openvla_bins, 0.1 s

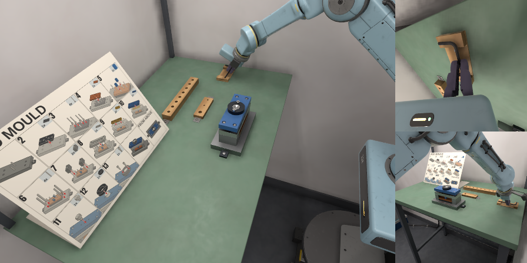R 142 -263 1007, -29 39 88, 84 54 3, 4. Camera 570, -6 -70 -71

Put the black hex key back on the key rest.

128 128 128 128 128 128 68
